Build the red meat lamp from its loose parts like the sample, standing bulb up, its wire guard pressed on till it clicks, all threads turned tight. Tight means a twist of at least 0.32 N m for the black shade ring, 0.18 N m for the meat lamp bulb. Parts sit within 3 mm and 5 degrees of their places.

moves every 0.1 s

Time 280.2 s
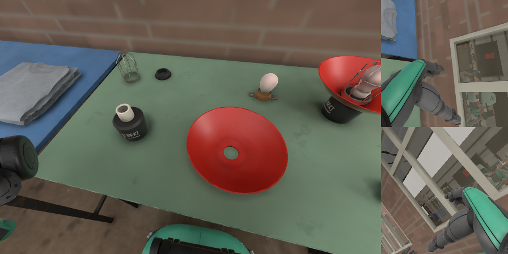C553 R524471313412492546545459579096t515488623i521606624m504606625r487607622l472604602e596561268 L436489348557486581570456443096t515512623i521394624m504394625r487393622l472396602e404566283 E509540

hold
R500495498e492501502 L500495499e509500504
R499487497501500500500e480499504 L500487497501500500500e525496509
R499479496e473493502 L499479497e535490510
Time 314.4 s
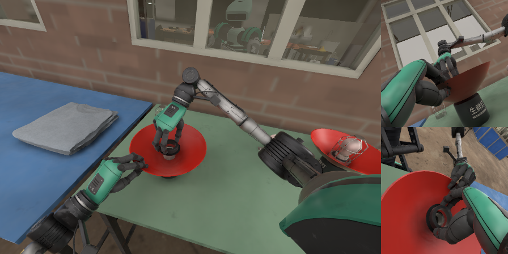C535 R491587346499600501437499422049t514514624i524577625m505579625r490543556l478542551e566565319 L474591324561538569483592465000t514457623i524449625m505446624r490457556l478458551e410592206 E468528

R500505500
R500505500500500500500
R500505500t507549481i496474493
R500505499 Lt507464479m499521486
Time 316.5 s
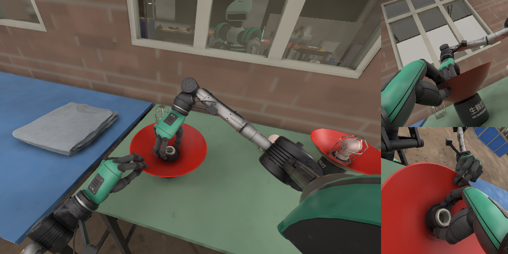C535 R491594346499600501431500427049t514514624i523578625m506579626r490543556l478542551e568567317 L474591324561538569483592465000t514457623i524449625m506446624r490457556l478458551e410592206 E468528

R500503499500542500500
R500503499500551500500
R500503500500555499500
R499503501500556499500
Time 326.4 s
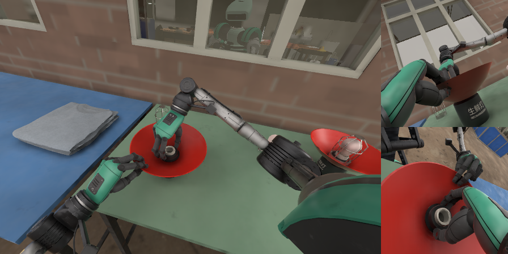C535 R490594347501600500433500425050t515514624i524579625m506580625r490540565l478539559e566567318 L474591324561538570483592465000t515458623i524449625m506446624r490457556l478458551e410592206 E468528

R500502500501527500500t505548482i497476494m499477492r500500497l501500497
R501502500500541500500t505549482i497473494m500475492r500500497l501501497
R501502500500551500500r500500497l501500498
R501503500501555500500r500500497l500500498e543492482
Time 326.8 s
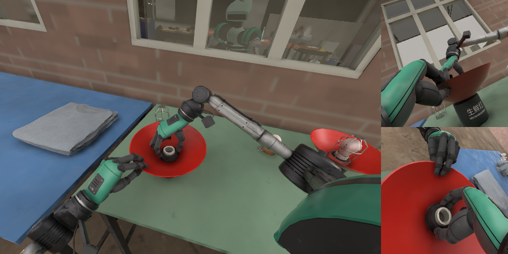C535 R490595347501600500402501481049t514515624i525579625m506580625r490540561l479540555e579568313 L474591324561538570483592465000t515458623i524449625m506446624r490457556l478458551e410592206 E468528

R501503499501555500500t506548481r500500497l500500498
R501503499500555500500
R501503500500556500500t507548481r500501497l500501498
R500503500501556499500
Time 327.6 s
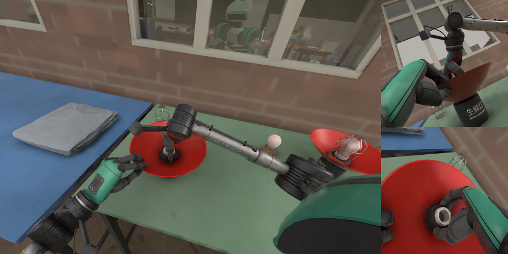C535 R490595347499600500477500597049t515515624i525579625m506580625r490542556l478541551e577574310 L474591324561537570483592465000t515458623i524449625m506446624r490457556l478458551e410592206 E468528

Ri496473493r499501499
hold
hold
hold
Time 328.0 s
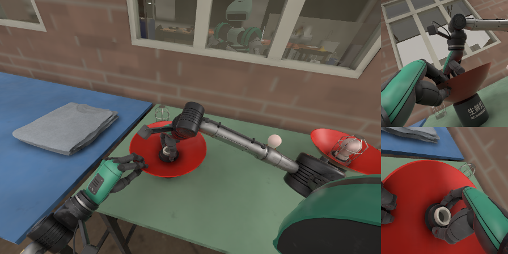C535 R490595347499600500459500591049t518515624i524579625m506579625r490542556l478542551e582571309 L474591324561538570483592465000t515458623i524449625m506446624r490457556l478458551e410592206 E468528

R500502500500513499500
R500504499500525499500t503548481r500501500
R500503499500524499500 L500500500
R500503499500516499500
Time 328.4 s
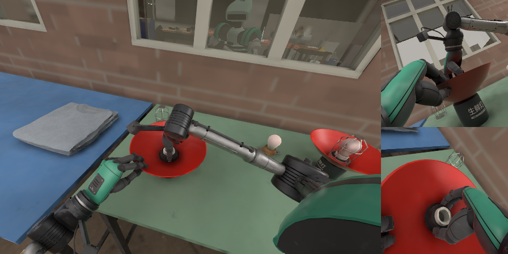C535 R490595347500600500484500599049t517515624i524579625m506579625r490543556l478542551e575575310 L474591324561538570483592465000t515458623i524449625m506446624r490457556l478458551e410592206 E468528

R500503500500508499500
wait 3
Rt501527494i498486498m500487497
R501502500t500501500i500500501m500499500
Rt500499500i500501500m500501500
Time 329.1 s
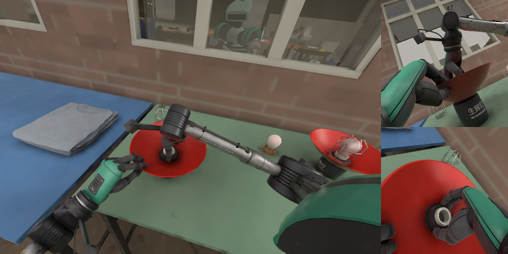C535 R490595347500600500490500600051t516514624i524580626m506580625r490543556l478542551e573576311 L474591324561537570483592465000t515458623i524449625m506446624r490457556l478458551e410592206 E468528

R501501499500499500500t500499500i500501500m500501500
R501498499500489500500t500499500i500502500m500502500
R501496500499477500500t500498500i500502500m500502500
R500496500499464500500t500491500i500508500m500508500r500498503l500499501e531481497
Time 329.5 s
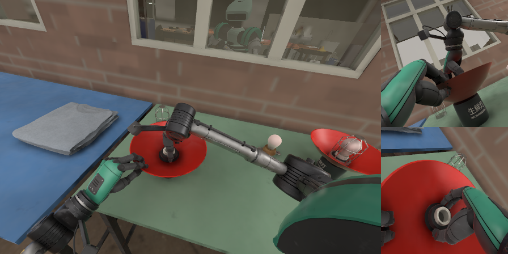C535 R491594347500600500479500598056t516512624i525582626m506582625r490543556l478542551e577574310 L474591324561538570483592465000t515458623i524449625m506446624r490457556l478458551e410592206 E468528

R500498500499453501500t499492500i499508500m500509500r500497504l501498505
R500499500499449501500t499496500i499505500m500505500r500498507l500499504
R501499501499448501500i499499500m500499500l500499502
R500499501499448502500t500502500r500500504l500500502
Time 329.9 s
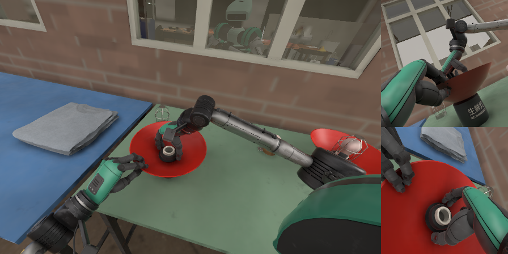C535 R491594347502600499416502554070t515505624i524589626m506589625r490540563l478540555e588565309 L474591324561538570483592465000t515458623i524449625m506446624r490457556l478458551e410592206 E468528

R500498501499448502500
R500498501499447502500t500501500r500500502
R500499501499447502500l501500502
R499501500499447502500
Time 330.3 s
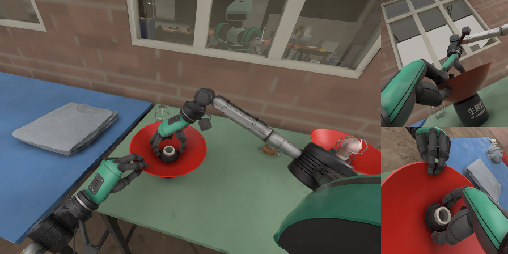C535 R491594347501600500402501478067t515506624i523588626m506588625r490540565l478540557e582566313 L474591324561538570483592465000t515458623i524449625m506446624r490457556l478458551e410592206 E468528

R499501500499449501500
R499501500500459500500l500500501
R499501499500470500500
R500500499500484500500l500499501
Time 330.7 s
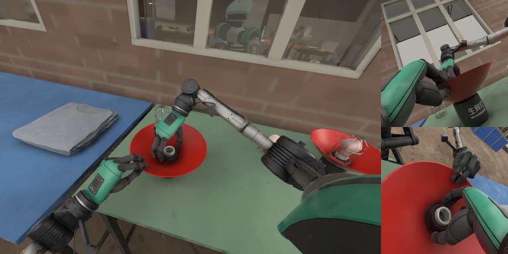C535 R491595347500600500434500425067t515506624i523588626m506588625r490540566l479540559e567566318 L474591324561538570483592465000t515458623i524449625m506446624r490457556l478458551e410592206 E468528

R500499500500495500500
R501500500
hold
Rt500503500i500499500m500497500
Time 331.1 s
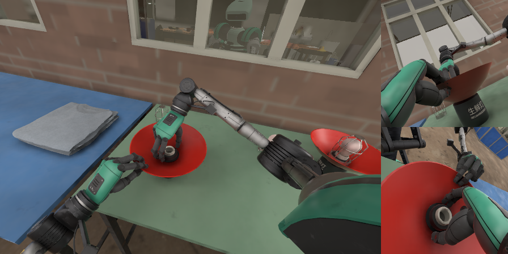C535 R491595347500600500437500422066t515506624i523588626m506588625r490540566l478539560e566566319 L474591324561538570483592465000t515458623i524449625m506446624r490457556l478458551e410592206 E468528

R500499499500500499500t500508500i500493500m500492500
Rt500512500i500490500m500488500
Rt500511500i500490500m500488500
Rt500498500i500493500m500501500
R500500500t501517498i499493499m500492498r500500499l501501499
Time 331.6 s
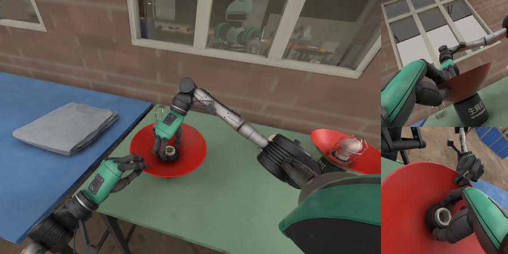C535 R490595347501600500437500422053t515512625i524579626m506580626r490540566l478539560e566566319 L474591324561538570483592465000t515458623i524449625m506446624r490457556l478458551e410592206 E468528

R500500500500503500500t503536491i499485497m500483495r500500497l501500497
R500501500500514500500t504550482i498477495m500476492l501500497
R500502499500527500500t504548482r500500497l501500497
R501502499500541499500t505549481i497474493m499473491r500500497l501500497
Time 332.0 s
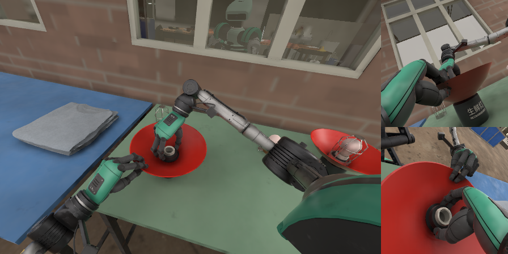C535 R490595347501600500422500437049t514515624i525579626m506580625r490540563l479539556e571567317 L474591324561538570483592465000t515458623i524449625m506446624r490457556l478458551e410592206 E468528

R501503500501551499500
R501503500501555500500t507548481r500500497l500500498
R501503500501556500500
R501503500501555499500i497474494r500501497l500501498
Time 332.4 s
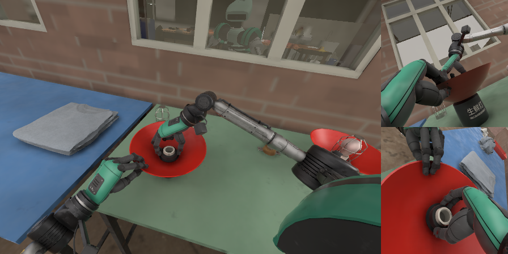C535 R490595347501600500401501511049t515516624i524579625m505580625r490540559l479539554e587565310 L474591324561537570483592465000t515458623i524449625m506446624r490457556l478458551e410592206 E468528

R501503499500554499500
R501503499501554500500
R500504499501555499500r500501499l500501499
R500503500501556499500
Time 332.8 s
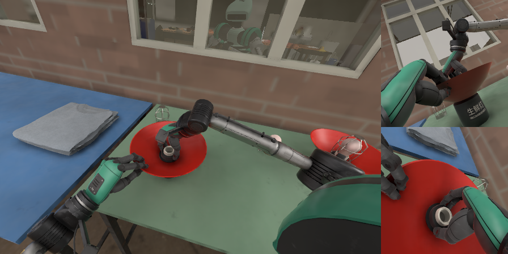C535 R490595347500600500440500580049t515516624i525579625m505580625r490541557l479540552e586568309 L474591324561537570483592465000t515458623i524449625m506446624r490457556l478458551e410592206 E468528

R500503500501554499500
R500503500500537499500r499501499l500501499
R500503499500516499500
R501503499500505498500
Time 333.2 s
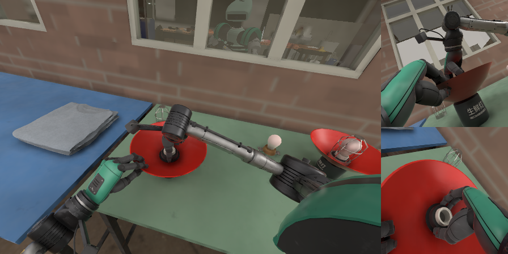C535 R490595347499600500489500599049t516515624i525579625m505579625r490542556l478542551e574575311 L474591324561537570483592465000t515458623i524449625m506446624r490457556l478458551e410592206 E468528

hold
hold
R501502500t504540488i497479496m501479494r500501500
Rt501516497i499492499m501491498
R501501500t500499500i500501500m499500500r500499500
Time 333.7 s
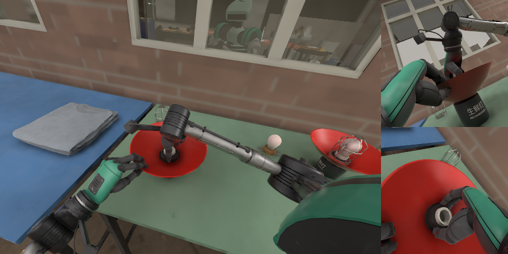C535 R491595347501600500491500600050t516515624i524579625m506580625r490543556l478542551e573575311 L474591324561538570483592465000t515458623i524449625m506446624r490457556l478458551e410592206 E468528

R500500500500498500500t500499500i500501500m499501500r500499500 Lt509463478m498522485
R500498499500489500500t500499500i500502500m499502500
R501496499499477500500t500499500i500502500m500502500
R501497500499464500500t500496500i500505500m500505500r500500501l500500501e532480496
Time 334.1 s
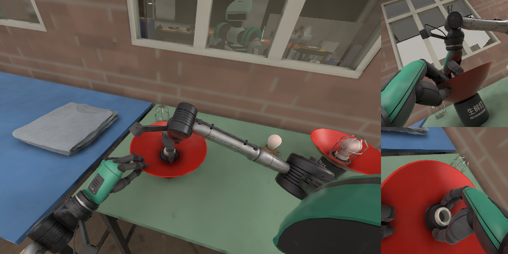C535 R491594346501600500467501594056t516512624i525583625m505583625r490542556l478542551e577573310 L474591324561538569483592465000t515458623i524449625m506446624r490457556l478458551e410592206 E468528

R500498500499454501500t499490500i500510500m501510500r500500503l500498504
R500499500499449501500t499493500i499507500m501507500r500499504l501497504
R500499500499447501500t499497500i499502500m501502500r500499507l500499504
R500499501499447502500t500501500i499497500m501497500l500500503
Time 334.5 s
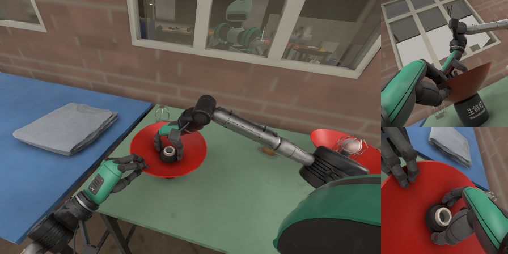C535 R490594346502600500411502545070t515504625i524590625m506590626r490540562l478540556e589565309 L474591324561538570483592465000t515458623i524449625m506446624r490457556l478458551e410592206 E468528

R500498502499448502500r500500504l500500503
R500498501499448502500t500501500r500500502
R500499500499448501500t500501500l501500502
R499501500499448501500r500500501
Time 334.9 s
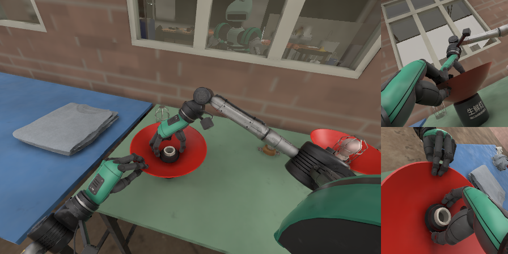C535 R491594347501600501405501469067t515506625i523587625m506588626r490540565l478539558e582565313 L474591324561538570483592465000t515458623i524449625m506446624r490457556l478458551e410592206 E468528

R499502500499449501500
R500501500499458500500l500500501
R500501500499470500500
R500500499499484500500
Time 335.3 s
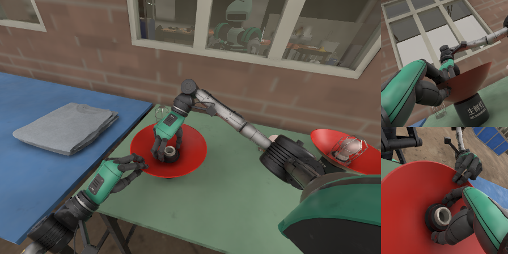C535 R490595347500600500436500423066t515506625i523587625m506588626r490540566l478540559e567566318 L474591324561538570483592465000t515458623i524449625m506446624r490457556l478458551e410592206 E468528

hold
hold
R500500500
Rt500502500i500498500m500497500
R500500500501500499500t500508500i500492500m500492500
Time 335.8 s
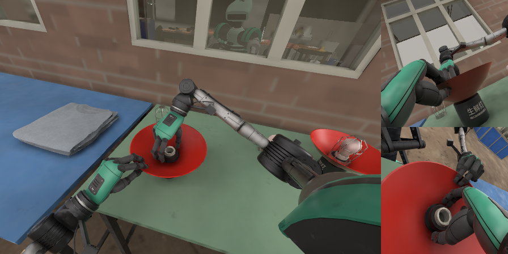C535 R490595347500600499437500422065t515506625i523587625m506587626r490540566l478540560e566566319 L474591324561538569483592465000t515458623i524449625m506446624r490457556l478458551e410592206 E468528

R501500501t500511500i500488500m500488500
Rt500511500i500488500m500488500
R501499500500501500500t500499500i500499500m500499500
Rt501517497i499492498m500492497r500500499l501500499
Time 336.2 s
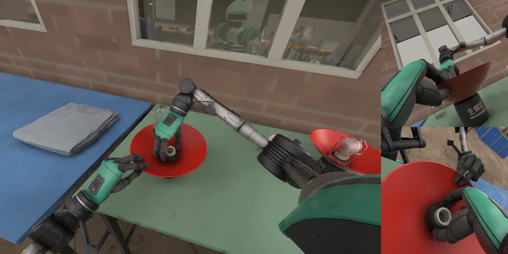C535 R491595347501600500437501423053t515512625i524579626m506580626r490540566l478540560e566566319 L474591324561537570483592465000t515458623i524449625m506446624r490457556l478458551e410592206 E468528

R501500500500502500500t503537491i498483497m500483494r500500497l501500497
R500501500501513500500t505549483i498476495m499476492
R500502500501528500500t505547483i498476495r500500497l500500497
R501502500501541500500t505548482i497473494m499474491r500500497l500500498
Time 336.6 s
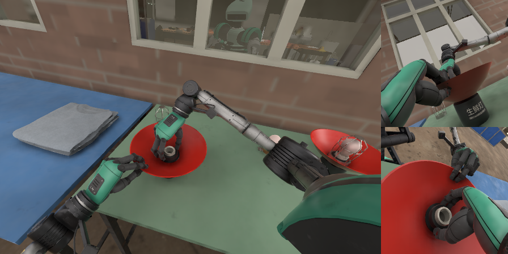C535 R491596347501600501422501438049t515515624i525579625m506579625r490540563l479540556e571567317 L474591324561537570483592465000t515458623i524449625m506446624r490457556l478458551e410592206 E468528

R501502500501551500500i497473493l501500498
R501503500501555500500m500473491r500500497l501501498
R501503500501555500500
R500503500500555500500r500501497l500500498
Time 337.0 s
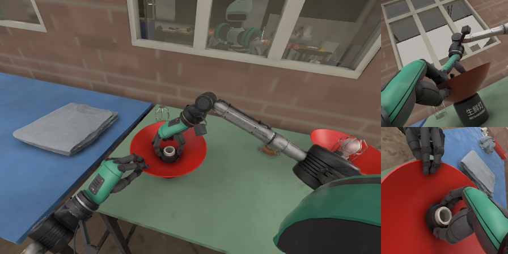C535 R491596347501600501401501511049t515515624i525579625m506579625r490540560l479540554e587565310 L474591324561537570483592465000t515458623i524449625m506446624r490457556l478458551e410592206 E468528

R500503500500554500500
R500503499501554500500t506549481r500501498l500501498
R500503499501555499500
R500503500501556499500
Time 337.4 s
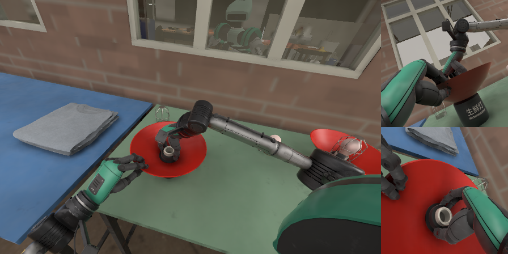C535 R490596347500600500440500580049t514515624i525578625m506579625r490541557l479541552e586568309 L474591324561538570483592465000t515458623i524449625m506446624r490457556l478458551e410592206 E468528

R500503500501554499500t507549481r499501499l500501499
R500502500501536499500
R500502500501515499500
R500502500500504499500
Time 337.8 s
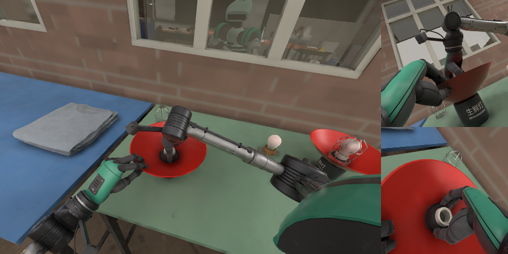C535 R491596347500600501488499599049t514515624i525578625m506579625r490542556l478542551e574575311 L474591324561537570483592465000t515458623i524449625m506446624r490457556l478458551e410592206 E468528

hold
hold
Rt506541488i496479496m500479494r500501500
R500501500t502516497i498492499m500492498
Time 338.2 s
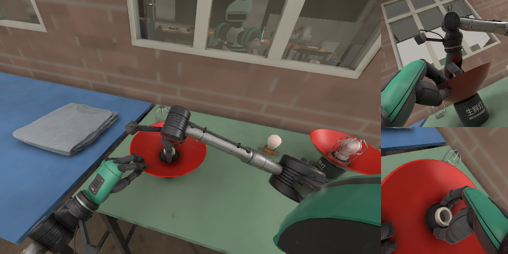C535 R490596347500600500490500599049t515514625i524579625m506579625r490543556l478542551e573575311 L474591324561538570483592465000t515458623i524449625m506446624r490457556l478458551e410592206 E468528

Rt500499500i501500500m500501500r500499500
R500500500500498499500i501501500r500499500
R500498499500489499500t500499500i501502500m500502500
R500496499500478500500t500499500i500502500m500502500
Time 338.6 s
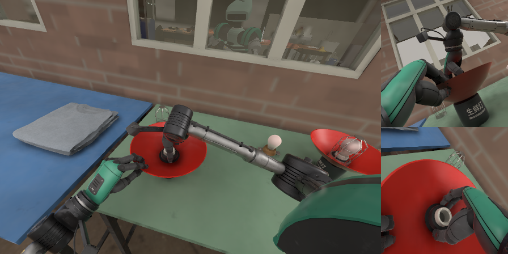C535 R490595347501600500478500598055t515511624i525581625m506581625r490542556l478542551e575574311 L474591324561538569483592465000t515458623i524449625m506446624r490457556l478458551e410592206 E468528

R501496500499464500500t499496500i500505500m500505500r500500501l500500501e532481497
R501498500499453500500t500490499i499509500m500510500r500500503l500498504e536475495
R501499500499449501500t500494500m500507500r500499504l500499503
R500499500499448501500t500498500i499503500m500502500r500499507l501498505
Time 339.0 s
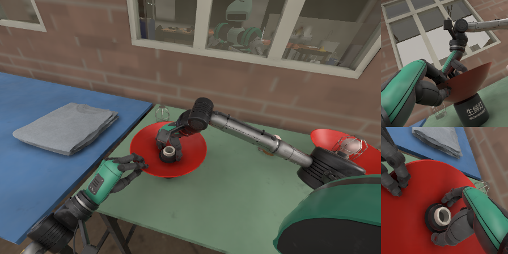C535 R491595347502600500427501569070t515504624i525589625m506589625r490541559l478541554e588566309 L474591324561538570483592465000t515458623i524449625m506446624r490457556l478458551e410592206 E468528

R500499501499448501500t500502500i499498500m500498500l500500503
R500499501499448502500r500500504l500500503
R500498501499448502500i500499500r500500502l500500502
R500499500499448501500
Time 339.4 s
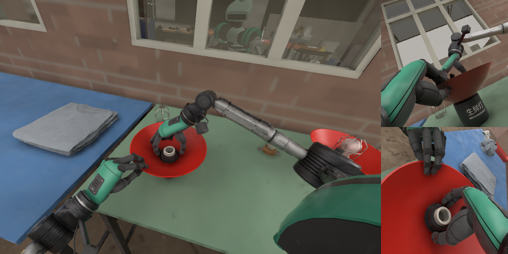C535 R491594347501600501401501488067t515506624i524587625m506588626r490541565l478540558e586564311 L474591324561538570483592465000t515458623i524449625m506446624r490457556l478458551e410592206 E468528

R500501500499448500500r500500501
R499502500499449500500l501500501
R499501499499458500500
R500501499499470500500l500499501
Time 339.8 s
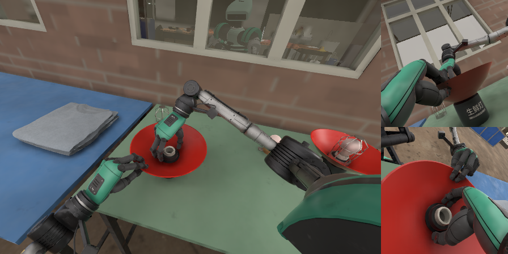C535 R491595347500600501430501429067t515506624i524587625m506588626r490541566l479540559e570566317 L474591324561538570483592465000t515458623i524449625m506446624r490457556l478458551e410592206 E468528

R501500500499484500500l500499501
hold
R500500499500499499500
hold
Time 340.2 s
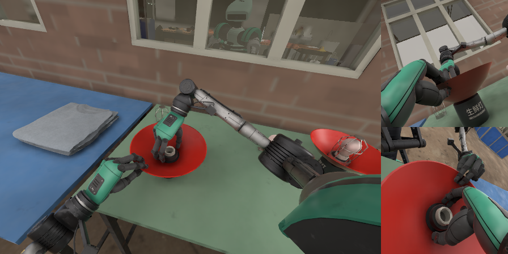C535 R491596347501600500437501422067t515506624i524587625m506588626r490541566l478539560e566566319 L474591324561538570483592465000t515458623i524449625m506446624r490457556l478458551e410592206 E468528

Rt500504500i500497500m501497500
R499499500t500510500i500491500m501492500
Rt500513500i500488500m500488500
Rt500512500i500488500m500488500
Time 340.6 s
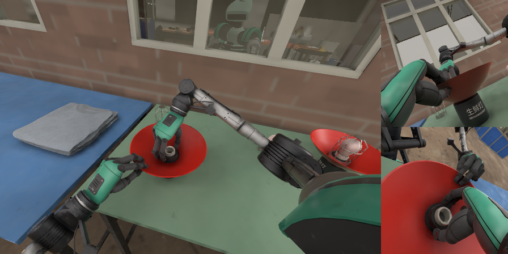C535 R490595347501600500437501422053t515513624i524581625m507581626r490541566l478539560e566566319 L474591324561538570483592465000t515458623i524449625m506446624r490457556l478458551e410592206 E468528

Rt500506500i499497500m500497499
Rt502526495i498488498m500489496r500500498l500501498
R500500500500502500500t504544486i497480496m499480493r500500497l501500497
R500501500500514500500t505548482i498476494m499477492r500500497l501501497
R500502499500528500500t505549481i497473493m499475491r500500497l501501497
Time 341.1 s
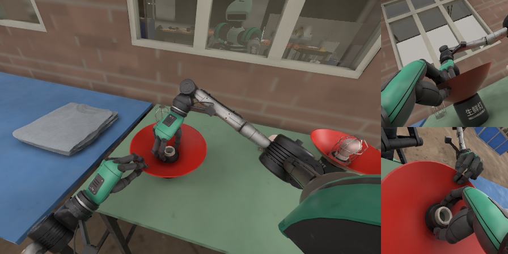C535 R490596347501600500430501428049t515516624i524580625m506580625r490540563l479539557e568566318 L474591324561538570483592465000t515458623i524449625m506446624r490457556l478458551e410592206 E468528

R501502499500541500500r500500497
R501503500501550500500r500500497l500500498
R501503500501555500500m500475492r500500497l500500498
R500503500501556500500
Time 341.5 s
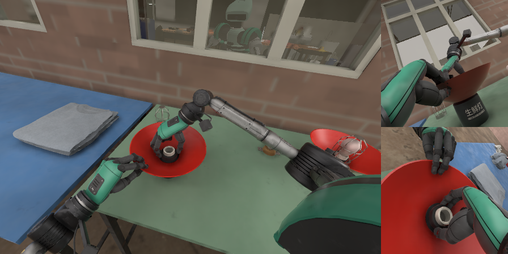C535 R490596347501600500400501491049t514516624i524579625m505580625r490540560l479540554e584566312 L474591324561538570483592465000t515458623i524449625m506446624r490457556l478458551e410592206 E468528

R500503500501555500500r500501497l500501498
R500503500501554500500
R500504500501554500500
R500504500501555500500t507548481r500501499l500501499
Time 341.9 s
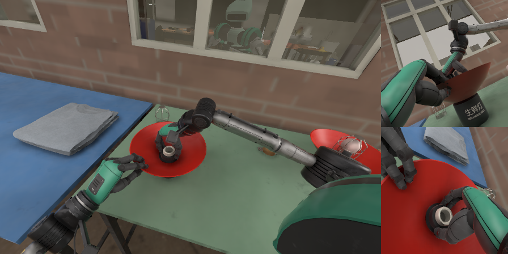C535 R490596347500600500425500566049t514515624i524579625m505579625r490541557l478541552e589565309 L474591324561538570483592465000t515458623i524449625m506446624r490457556l478458551e410592206 E468528

R501504500500556499500
R500503500500554499500
R500503499501535499500r499501499
R500503499501514499500
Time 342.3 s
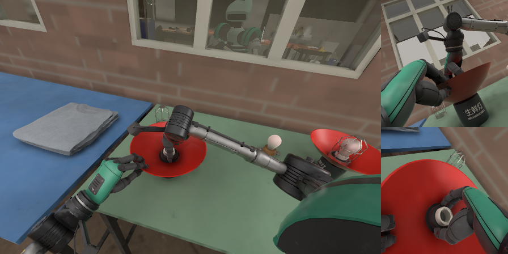C535 R490596347499600500486500599049t514515624i524579625m505579625r490542556l478542551e575574311 L474591324561538570483592465000t515458623i524449625m506446624r490457556l478458551e411592206 E468528

hold
hold
Rt504540488i498478496m500480495
R501502500t501516497i499492499m500492498
R501501500t500499500i500501500m500501500
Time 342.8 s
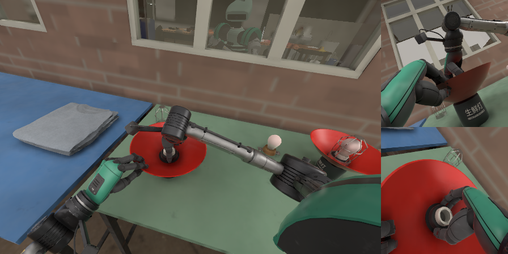C535 R490596347500600500488500599050t514514624i524580625m505580625r489543556l478542551e574575311 L474591324561538570483592465000t515458623i524449625m506446624r490457556l478458551e410592206 E468528

R501501500500498499500t500499500i500501500
R500498500500489499500t500499500i500501500m500501500
R500496499500478500500t500499500i500502500m500502500e521487499
R501497499499464500500t500496500i500505500m500505500r500500501l500500501
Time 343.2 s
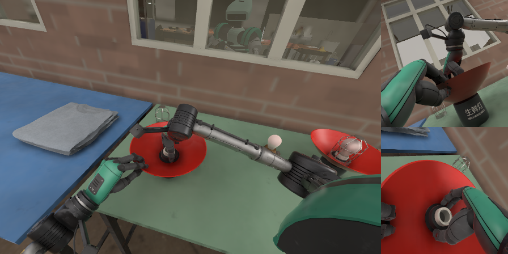C535 R490595347501600500465500594056t515512624i524583625m505583625r489543556l478542551e578572311 L474591324561538570483592465000t515458623i524449625m506446624r490457556l478458551e410592206 E468528

R501498500499453500500t500489499i500510500m501510500r500500503l500498503
R500498501499449501500t500493500i500508500m501507500r500499504l501497505
R500499500499449502500t500498500i500503500m501502500r500498507l501499504
R500499500499449502500i500498500m500498500l500500502
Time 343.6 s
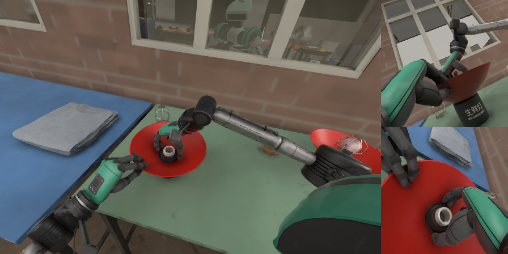C535 R490595346502600500415502552071t514504624i524591625m506590625r490541561l478540556e589564309 L474591324561538570483592465000t515458623i524449625m506446624r490457556l478458551e410592206 E468528

R500498501499448501500i500496500m500497500r500500503l500500502
R500498501499448501500r500500502
R499499501499448502500t501501500l501500502
R499500500499448501500
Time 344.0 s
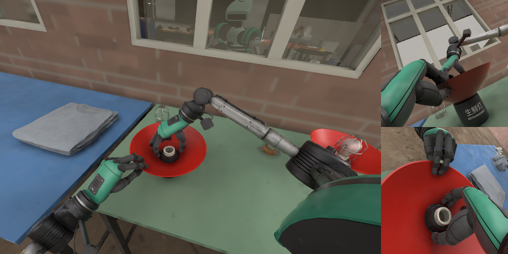C535 R490595347501600501405501468066t515506624i524587625m506587625r490541565l478540558e582565313 L474591324561538570483592465000t515458623i524449625m506446624r490457556l478458551e410592206 E468528

R499502500499450500500r500500501
R499502500499459500500l500499501
R500501499499470500500
R500500499499484500500
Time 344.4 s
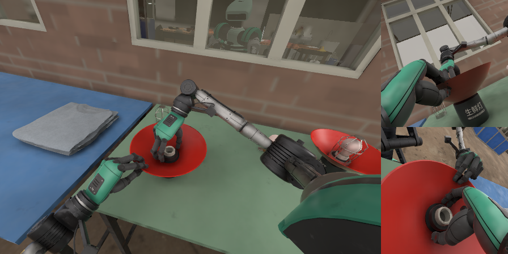C535 R490596347500600500433500425066t515506624i524587625m506587625r490540566l478539559e568566318 L474591324561538570483592465000t515458623i524449625m506446624r490457556l478458551e410592206 E468528

R500499499500495500500
hold
hold
R500499501t500504500i500497500m500497500
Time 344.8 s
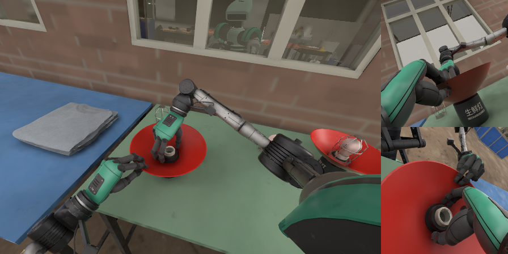C535 R490596347500600500437500422066t515506624i524587625m506587625r490540566l478539559e566566319 L474591324561538570483592465000t515458623i524449625m506446624r490457556l478458551e410592206 E468528

Rt500509500i500492500m500492500
Rt500513500i500488500m500488500
R501500500t500512500i500488500m500488500
Rt500506500i499496500m500497499
